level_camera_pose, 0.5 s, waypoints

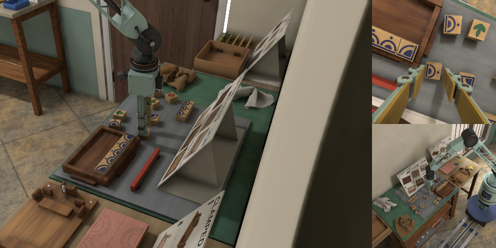R -96 757 951, 0 100 0, 10 0 99, 47. Base. Camera 1645, 5 61 79, 100 -7 0
R476689488500600500510500599047 B500500500

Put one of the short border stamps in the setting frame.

R476692488500600500510500599047
